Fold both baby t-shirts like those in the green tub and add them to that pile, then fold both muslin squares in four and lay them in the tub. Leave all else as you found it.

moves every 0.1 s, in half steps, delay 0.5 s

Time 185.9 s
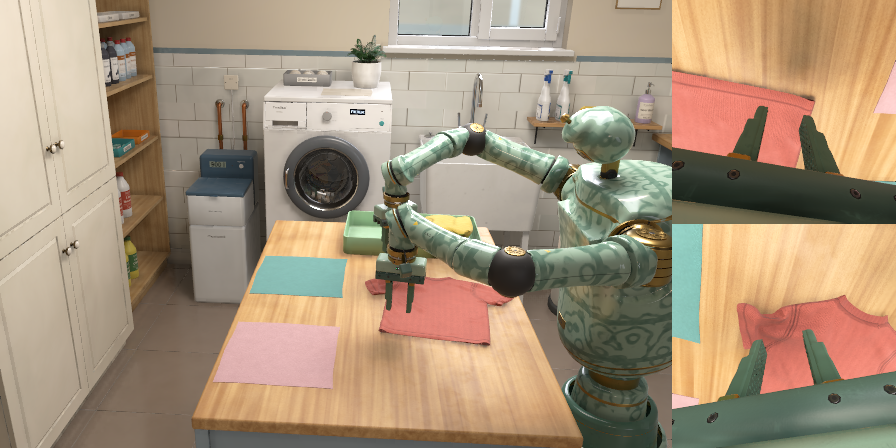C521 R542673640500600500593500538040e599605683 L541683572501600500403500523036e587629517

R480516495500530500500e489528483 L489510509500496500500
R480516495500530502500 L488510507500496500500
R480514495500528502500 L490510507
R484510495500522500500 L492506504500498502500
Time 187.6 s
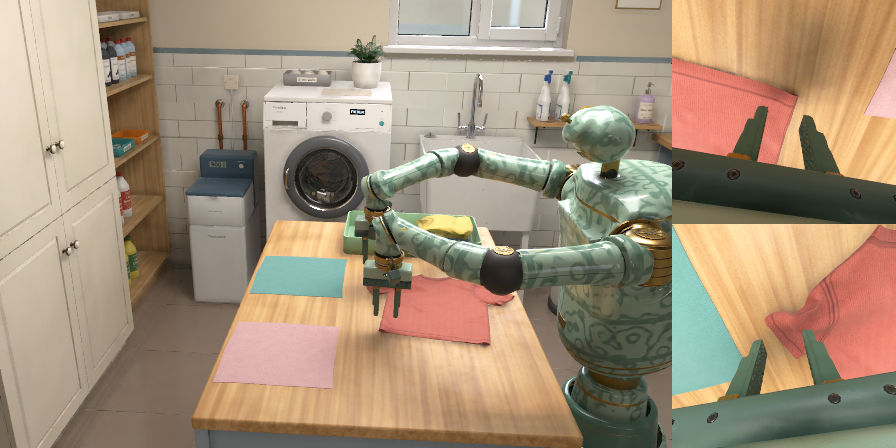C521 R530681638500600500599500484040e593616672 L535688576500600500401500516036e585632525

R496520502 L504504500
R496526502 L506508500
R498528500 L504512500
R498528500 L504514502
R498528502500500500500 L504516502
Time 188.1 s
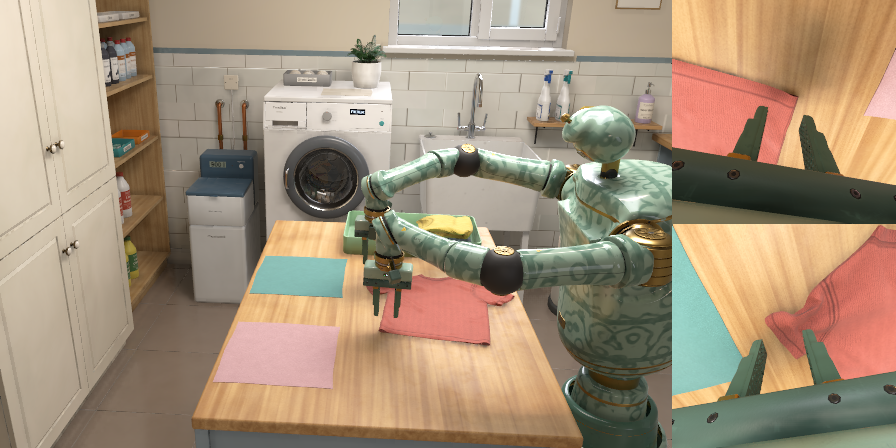C521 R530682638500600500599500484040e593617672 L535688576500600500401500516036e585632525

R500528500 L504516500
R500528500 L502518500
R500528500 L502520500
R500522500 L502518500
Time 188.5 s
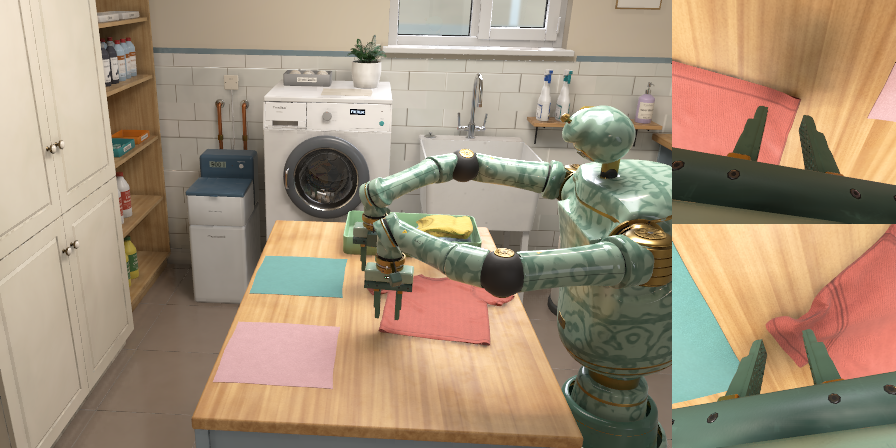C521 R529688638500600500599500484040e592621671 L535691576500600500401500516036e585633524

R500514500 L500514500
R502508500
R502506500500500500497
R502506500500500500490
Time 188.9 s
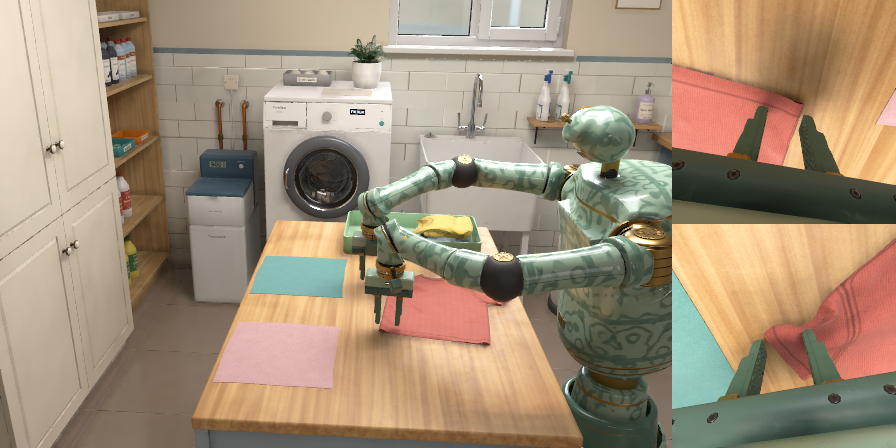C521 R529694639500600500599500484040e592626671 L536695576500600500401500516036e585636524

hold
R500506500500500500510 L500500500
hold
hold
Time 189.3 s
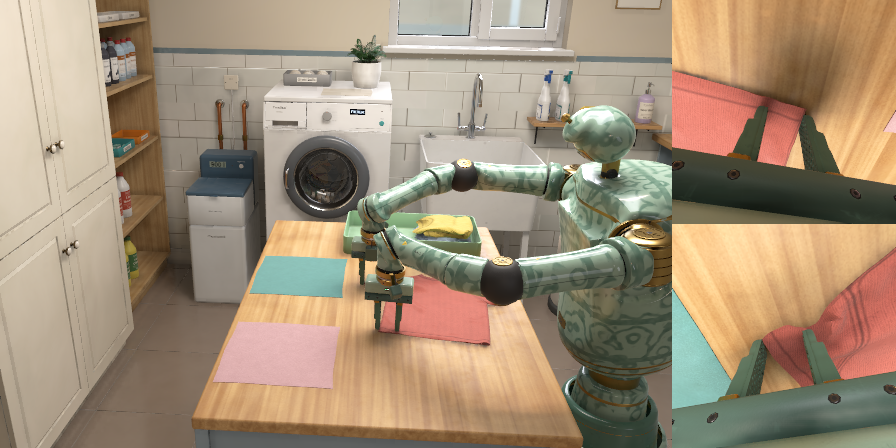C521 R529697638500600500599500484039e592627670 L536697576500600500401500516036e585637524

hold
R508504500500500502490 L508500500500500500490
R514502497 L512500499500500500490
R512502499 L508500500
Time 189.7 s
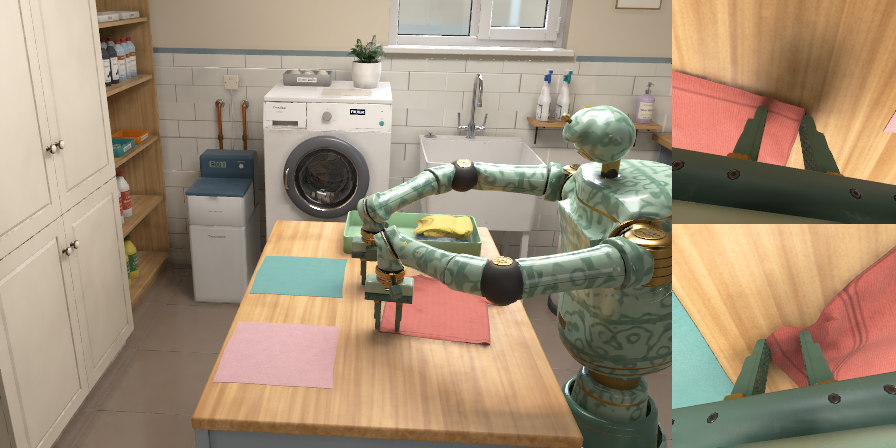C521 R529697638501600500599500484040e592627670 L536697576500600500401500516036e585637524

hold
R502502500
hold
L502500500500500500503
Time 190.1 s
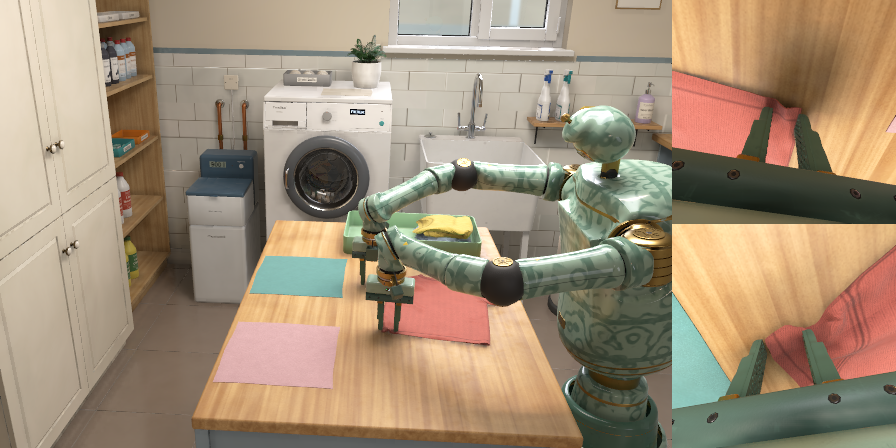C521 R530697638500600500599500484030e592626672 L537698576500600500401500516026e586637523

hold
hold
L500500500500500500497
R502502500500500500490 L502500500500500500490
R508502500500500500490 L506500498500500500490
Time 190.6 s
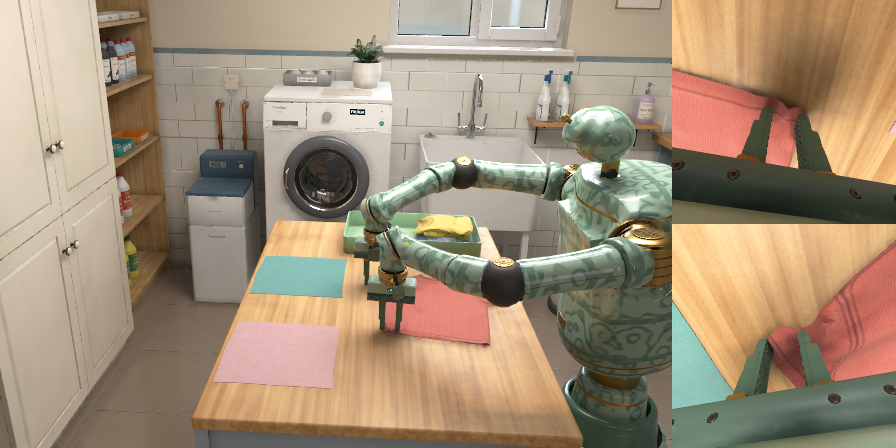C521 R531697638500600500599500484030e592625673 L537698576500600500401500516026e586637523

R514502499500500500490 L510500497
R512502499 L508500500
hold
L502500500
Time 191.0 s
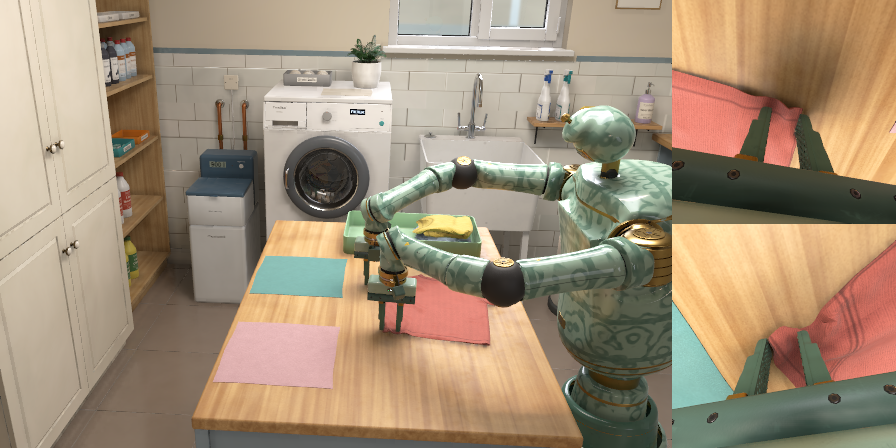C521 R531697638500600500599500484030e592625673 L537698576500600500401500516019e586637523

hold
hold
hold
R504502500500500500491 L504500500500500500492
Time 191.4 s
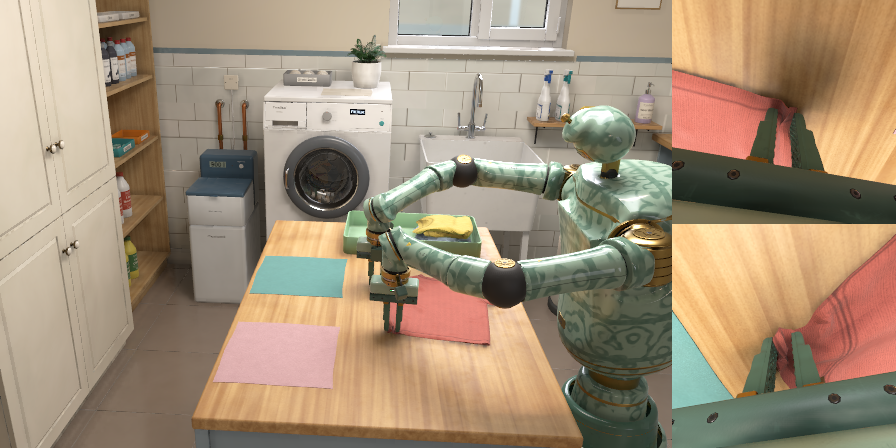C521 R532697638500600500599500484018e593624674 L539698576500600500401500516016e586637522

R508502500500500500491 L506500500500500500492
R506502500500500500492 L504500500500500500495
hold
R502502500500500500495
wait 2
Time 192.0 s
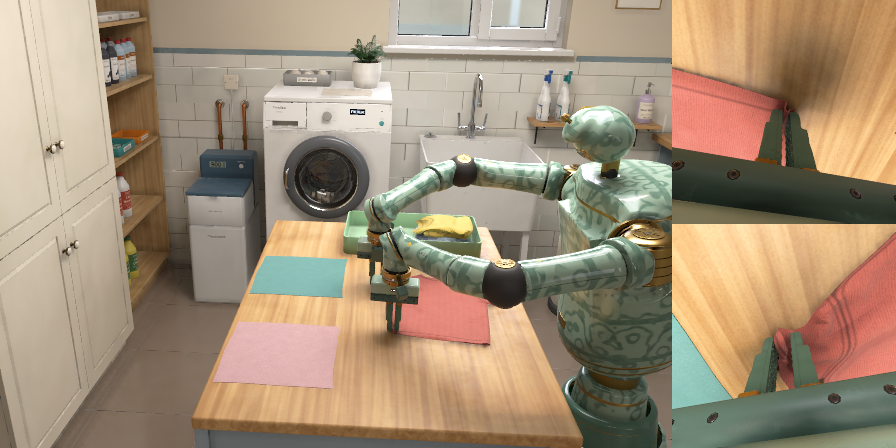C521 R533696638500600500599500484008e593624675 L540698576500600500401500516006e586637521

hold
hold
R504492500e502488502 L502496500500500502500
R506480500500500502500e504478508 L502492500500500504500
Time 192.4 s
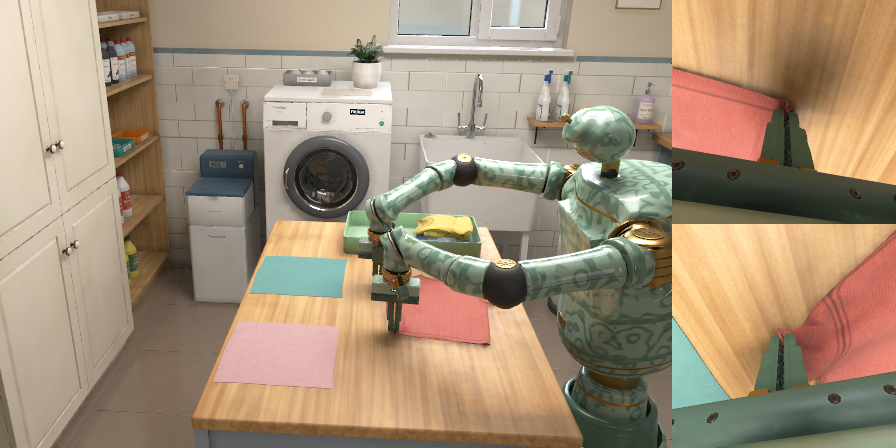C521 R533697638499600500599501484003e593624675 L540698576500600500401500516004e586637521

R510464499500500506500e507466516 L504486498500500506500
R514454499500500508500e509462521 L506482498500500508500
R520452499502500508500 L506482500503500510500
R524456497502500508500 L508484500503500510500
R528460496500500508500 L510484497500500508500
R534462494500500508500 L512484499500500508500
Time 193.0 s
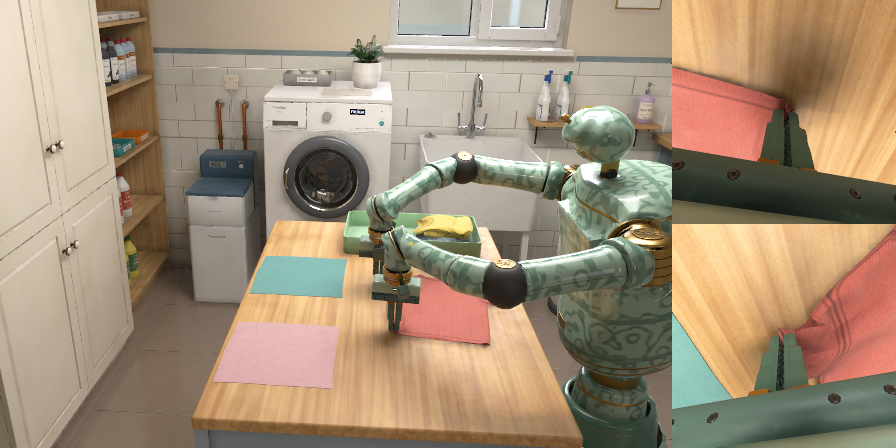C521 R534693637497600500599503484003e594619677 L540696576498600500401498516004e587636520

R540468494500500508500 L512486499503500510500
R544472493503500510500 L512488497503500510500
R546478491503500510500 L514490497501498510500
R548484491500500508500 L516490499501500510500
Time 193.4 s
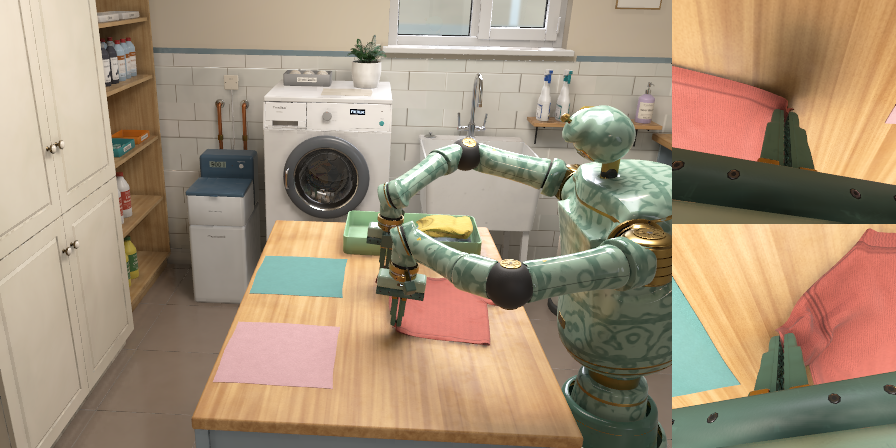C521 R538684637491600502598509485003e597611683 L541693575492600501402491516004e588634516

R548490493500500508500 L514492497503500510500
R548494493502500508500e516470507 L514496497503500510500
R550500491503500510500 L516498497501500510500
R552504491503500510500 L516498497501500510500
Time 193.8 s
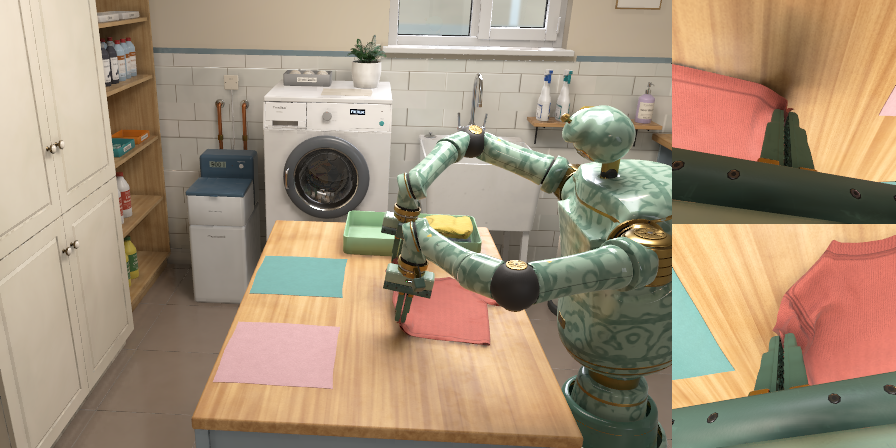C521 R547677635484599503597517485003e601603688 L544690575485599502402484516004e589633511

R548512493500500508500 L514502499503500510500
R546518493501500510500 L514504497503500510500
R544524491503500510500 L514506497501500512500
R540528492503500510500 L512508497501500512500
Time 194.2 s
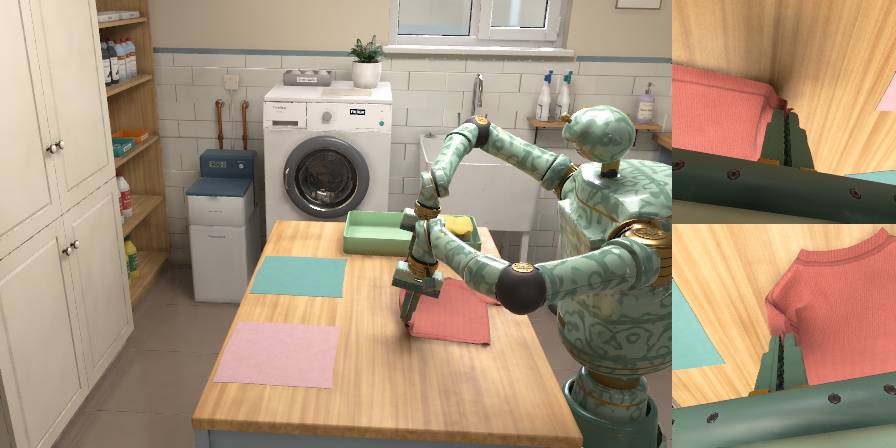C521 R557675633477597504596524485003e605597690 L547689575477597504404477515004e591633507

R532534494501500510500 L510510499501500510500
R528540496501500510500 L508512500503500510500
R522542497500500508500 L506514500502500508500
R518542497502500508500 L506514498500500508500
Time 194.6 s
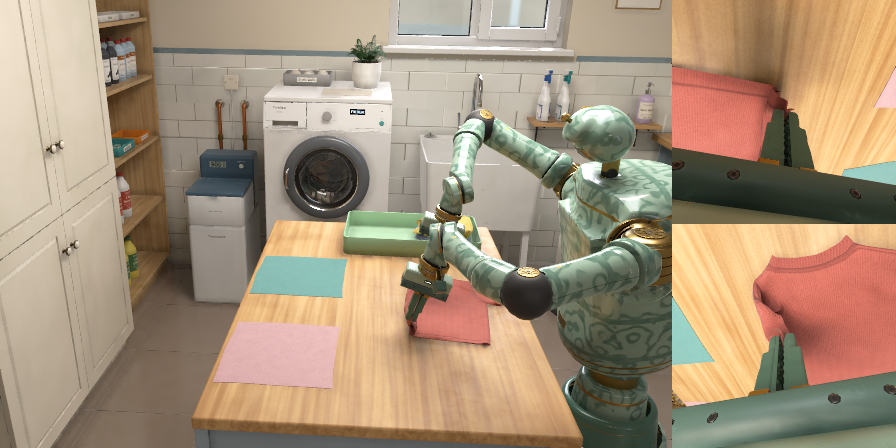C521 R568679631469595505594531485003e606595690 L550690574469595505406469515004e592634504

R512536497502500506500 L504510500500500508500
R506526500500500504500 L502508500
R504514500 L502504500
R502504500500500502500
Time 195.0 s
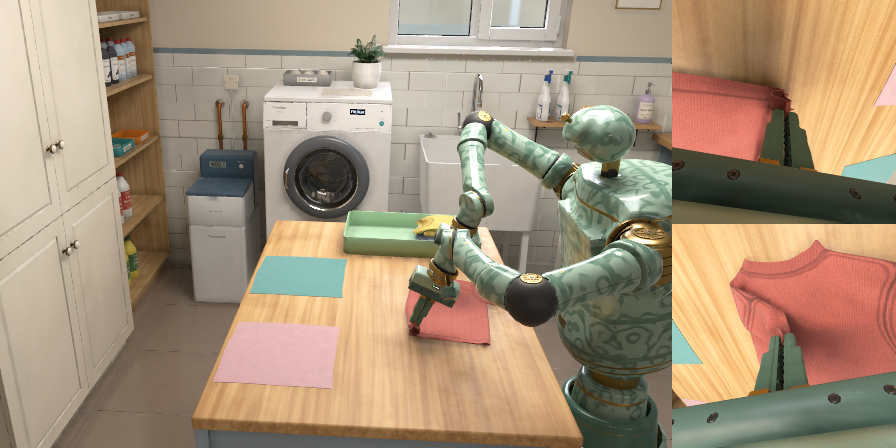C521 R574687630462592506591538485003e603598687 L552692574462592506409462515004e594637502

hold
hold
L500492500
L500484500
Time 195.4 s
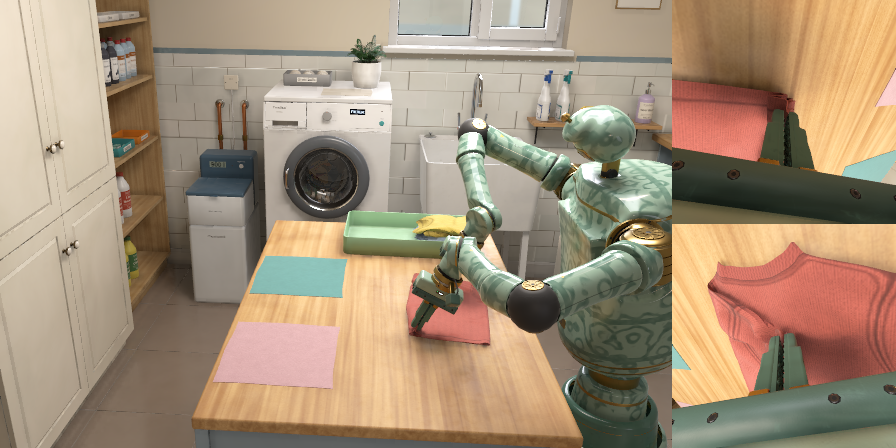C521 R576694630459591507590542486003e601601684 L552695574459591507410458515004e594639501

L500482500
L502484500
L512490499
L520496497
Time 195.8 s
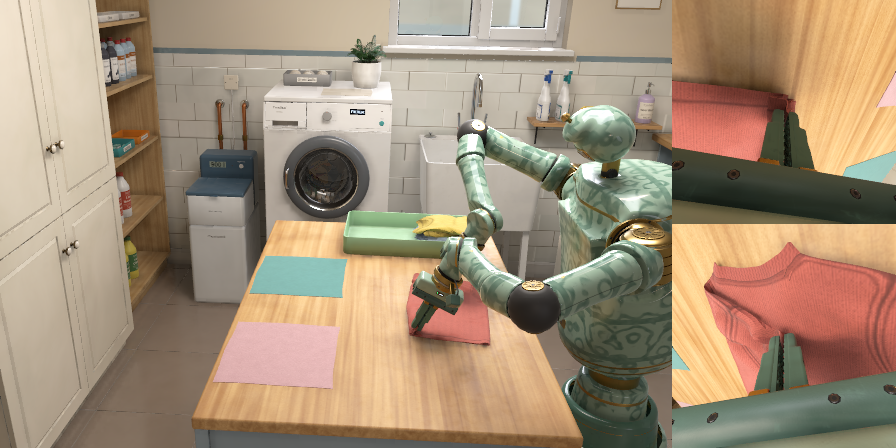C521 R576694630458591507590542486003e600601684 L553694574459591506410458515004e594638501

L522504497500500502500
L518510497
L512514497
L506514500
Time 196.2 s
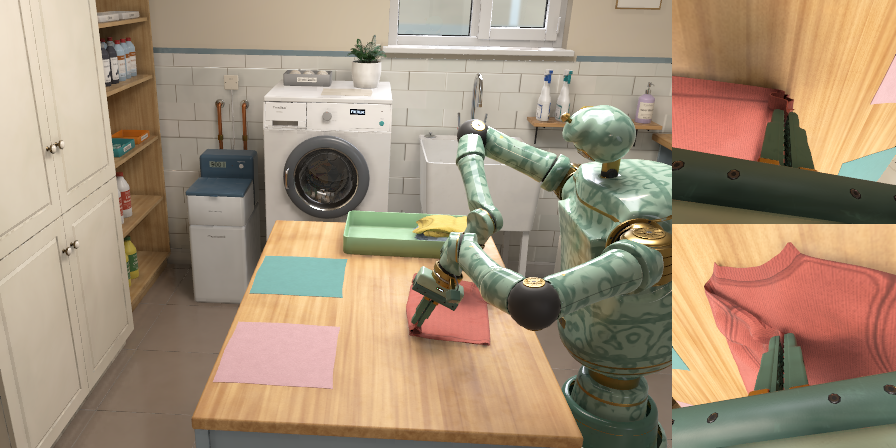C521 R576694630458591507590542486003e600601684 L553691574459591507410458514004e594636501

L504508500
hold
hold
hold
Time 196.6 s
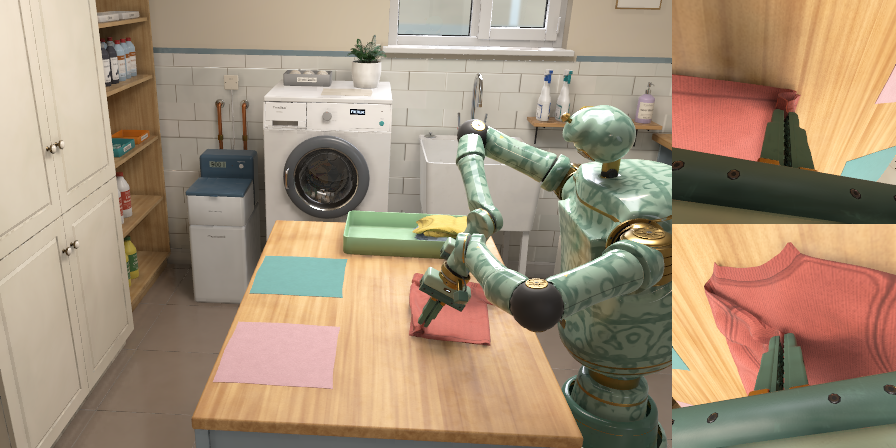C521 R576694630458591507590542486003e600601684 L557693573458591507411458514004e595638499

hold
L498500500
L494500502
L492500502
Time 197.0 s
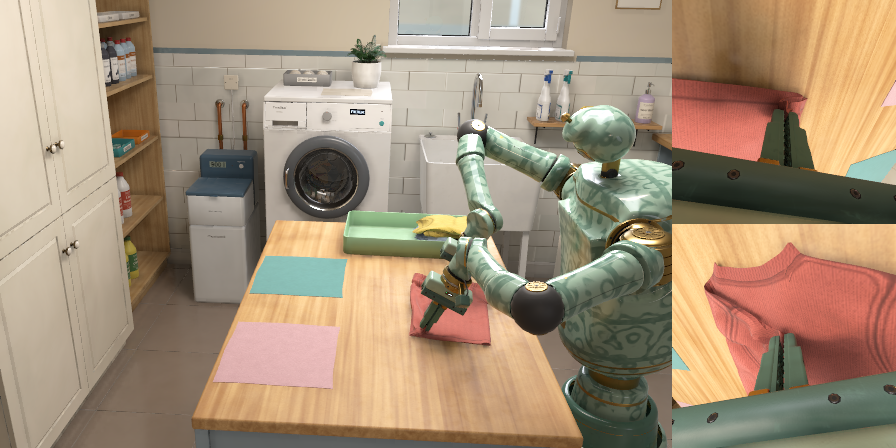C521 R576694630458591507590542486003e600601684 L557694573458591507411458514004e595638499

L490500501
L490500501
L492498502
hold
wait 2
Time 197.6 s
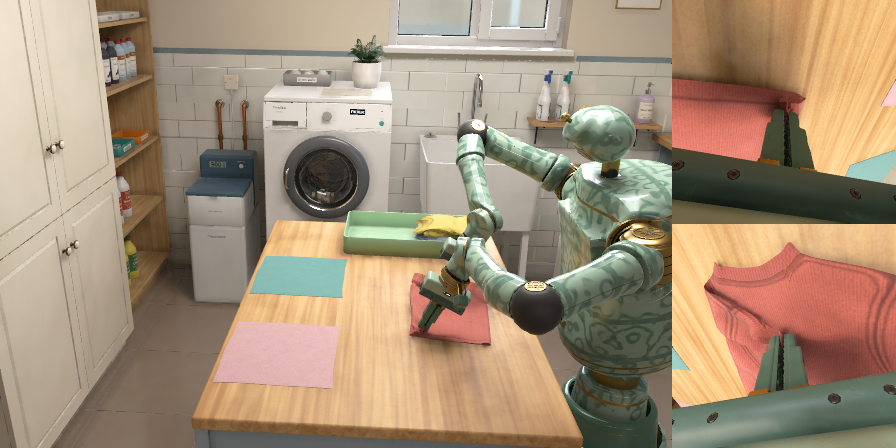C521 R576694630458591507590542486003e600601684 L556694573458591507411458515004e595638500

R502496500500500500527 L502498498500500500527
R504494500 L504494498
R506494500 L506492500
R506494500 L506494500
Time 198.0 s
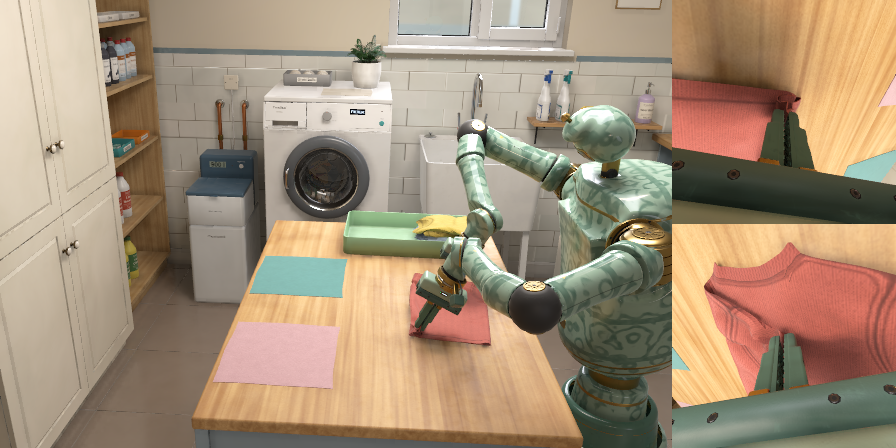C521 R576694630458591507590542486003e600601684 L554694574458591507411458515004e595638500

L504496500
hold
hold
hold
R502496500 L502498500
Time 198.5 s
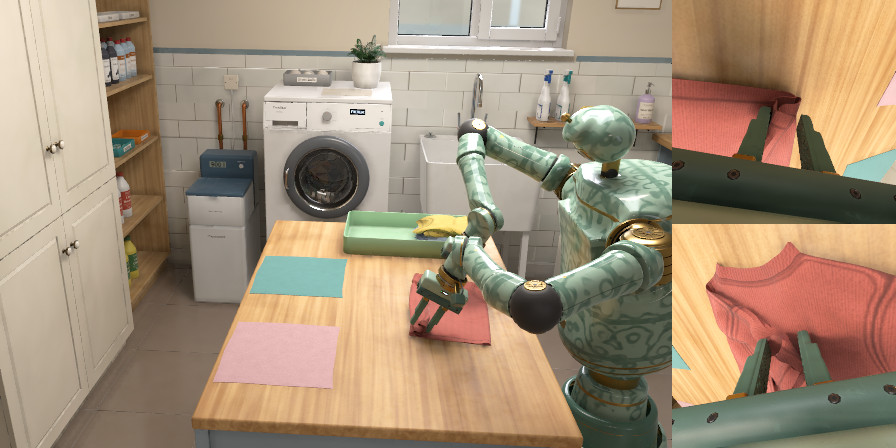C521 R577693630459591507590542486030e601600684 L555693573458591507411458514031e595638500

R508490500 L508490500
R516482497 L516480497
R524472497500500496500 L524470495500500496500
R528462498499500490500 L530466494497500490500
R526462502497500482500 L528464494497500480500
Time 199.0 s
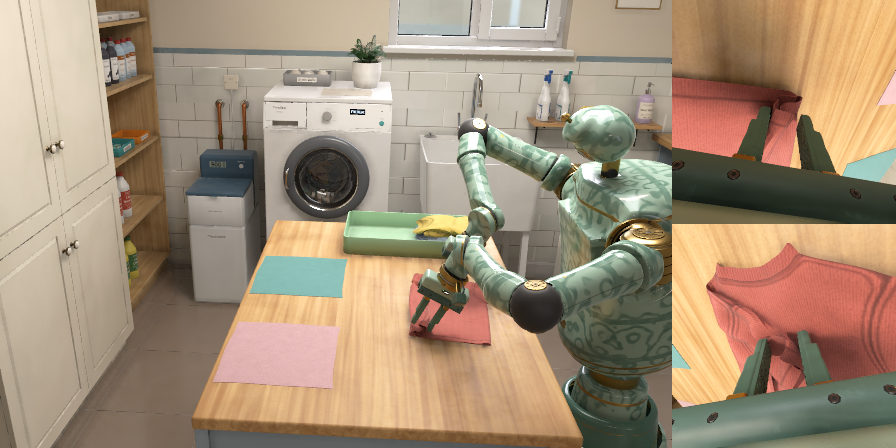C521 R577693629458591507590542486030e601600684 L556693573458591507410458515031e595638500

R524464507496500474500 L526464492496500472500
R523464511496500470500 L525466490494500470500
R521464513496500470500 L525466488494500470500
R519466517496500470500 L523468487494500470500
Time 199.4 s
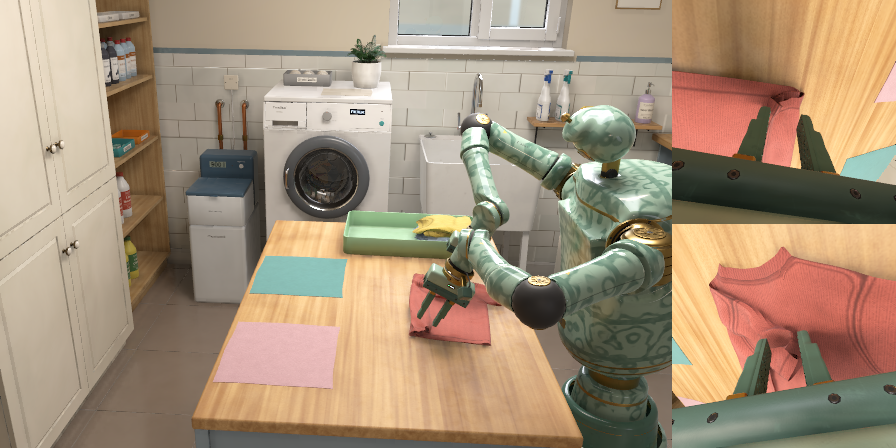C521 R582687629462592506591539486030e604595685 L560687572461592506409461515031e595633499

R517468519496500472500 L519470487496500472500
R513474519497500476500 L513476489497500476500
R509480513497500482500 L509484491497500482500
R504490508 L506492496
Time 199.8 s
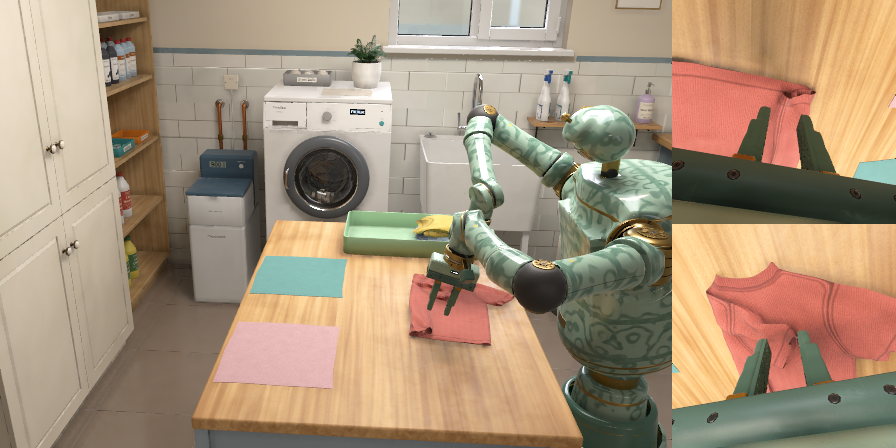C521 R587679631481598503597519485030e609592692 L565680570481598503403481516031e595625499

hold
hold
hold
B499501500
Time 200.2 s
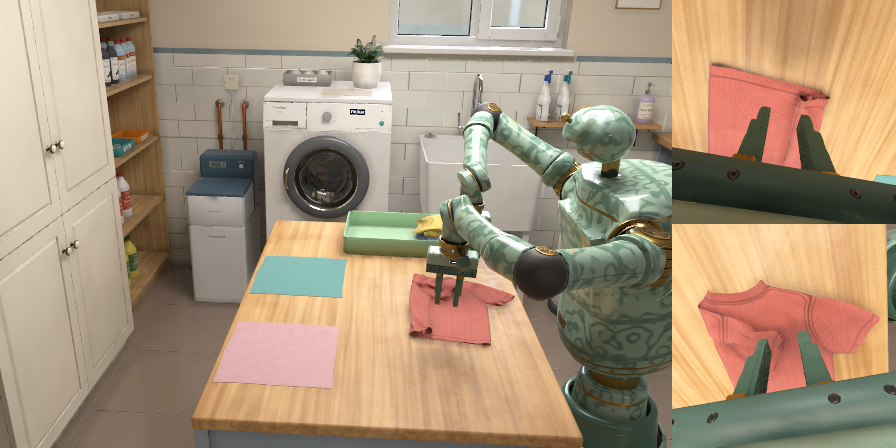C521 R590673635499600500599501485030e612592698 L568675568499600500401499516031e595620500

B492505500
B481511500
L508496496500500500500 B472516499
B470518499
B474515499
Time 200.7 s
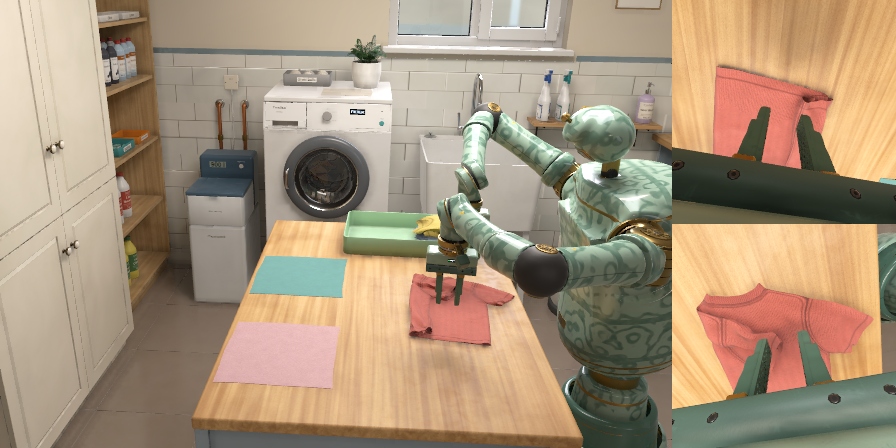C521 R590673635500600500599500485030e613592698 L569674568500600500401500516031e595620500

L496502502 B485509499
hold
hold
hold
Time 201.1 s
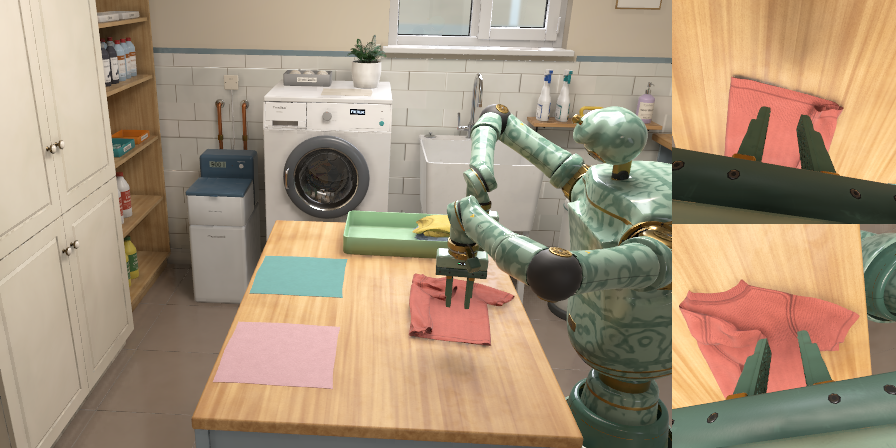C521 R599673629500600500599500484030e623592692 L578674561500600500401500516031e605620493

hold
R510506497500500500506 L506506502500500500506
R514516497 L508516505
R520524495 L513524509
